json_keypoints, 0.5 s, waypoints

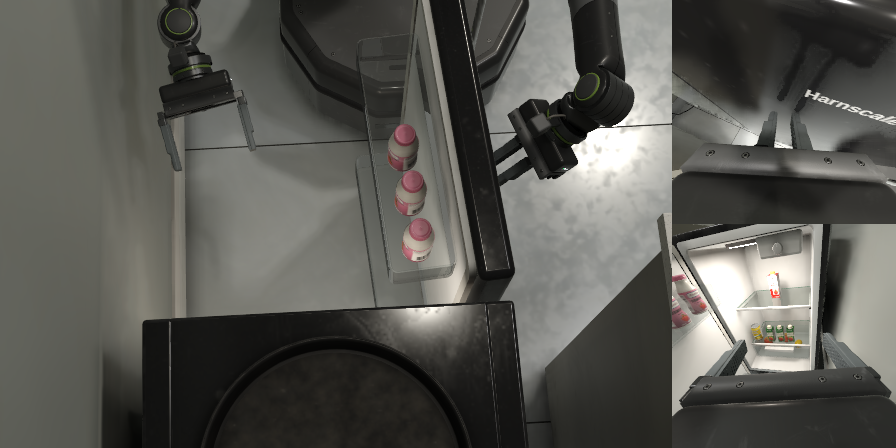R 504 -350 626, 94 21 -25, 20 -98 -5, 110. L 575 82 669, 24 -66 -71, -94 -33 0, 19. Camera 1128 -166 2214, -30 0 -95, 5 100 -2
{"right": {"points": [390.4, -375.2, 656.6, 490.3, -286.3, 629.5, 516.9, -413.3, 622.6]}, "left": {"points": [547.1, 161.1, 754.5, 557.0, 75.4, 668.8, 594.0, 88.5, 669.0]}}

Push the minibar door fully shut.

{"right": {"points": [289.1, -397.7, 658.0, 377.2, -310.6, 600.7, 406.1, -437.3, 600.0]}, "left": {"points": [553.1, 92.5, 755.5, 562.8, 7.5, 669.0, 600.2, 20.8, 669.3]}}
